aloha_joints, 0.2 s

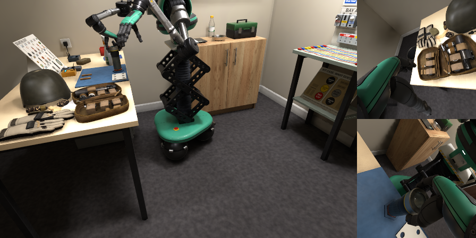R joints 99 1 -100 59 117 -113 -146, 453 6 912, -1 2 -100, -90 -44 0, 57, tips 15 11 125, 23 83 125, 6 82 126, -10 40 65, -21 39 59. L joints 3 46 49 134 45 -114 26, 345 479 1031, 0 1 -100, -85 -53 -1, 96, tips 15 12 123, 21 -106 124, 4 -106 125, -12 -107 122, -28 -104 102. Torso joints 231. Base. Camera 377 1552 1207, -19 -84 -51, -97 25 -5
[0.044, 0.811, 0.848, 2.332, 0.781, -1.990, 0.446, 1.00, 0.015, 0.012, 0.123, 0.021, -0.106, 0.124, 0.004, -0.106, 0.125, -0.012, -0.107, 0.122, -0.028, -0.104, 0.102, 1.732, 0.022, -1.741, 1.035, 2.045, -1.974, -2.555, 0.59, 0.015, 0.011, 0.125, 0.023, 0.083, 0.125, 0.006, 0.082, 0.126, -0.010, 0.040, 0.065, -0.021, 0.039, 0.059, 0.231, 0.000, 0.000, 0.000]

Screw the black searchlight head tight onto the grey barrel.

[0.046, 0.813, 0.846, 2.331, 0.781, -1.989, 0.448, 1.00, 0.015, 0.012, 0.123, 0.021, -0.106, 0.124, 0.004, -0.106, 0.125, -0.012, -0.107, 0.122, -0.028, -0.104, 0.102, 1.729, 0.009, -1.752, 1.024, 2.021, -1.978, -2.575, 0.53, 0.015, 0.014, 0.125, 0.024, 0.083, 0.125, 0.006, 0.080, 0.126, -0.010, 0.040, 0.065, -0.022, 0.040, 0.059, 0.231, 0.000, 0.000, 0.000]
